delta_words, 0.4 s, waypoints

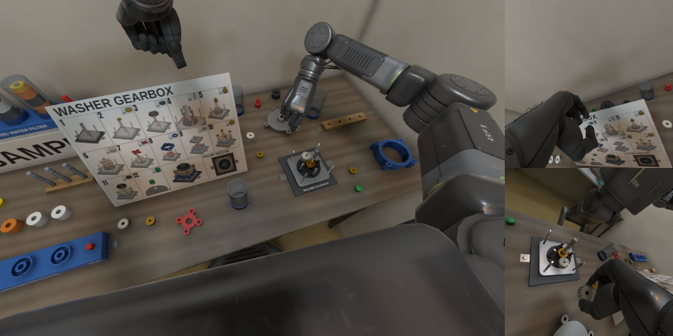R 137 457 419, -7 100 4, -38 1 -93, 13, tips 15 26 125, 15 65 126, 7 44 67, -9 41 60, -21 41 54. L -150 223 362, 1 100 0, 60 0 -80, 6, tips 17 -32 106, 18 -62 108, 6 -44 75, -10 -40 66, -22 -39 59. Base. Head -12 59. Camera 566, 0 87 49, 100 -1 0

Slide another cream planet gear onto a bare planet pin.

R right 17 up 48 near 88 ccw 31 close 13t500507498i501492498m500500500r500500500l500500500 L right 0 close 1t500500500i500500500m500500500r500500500l501500500 B500500500
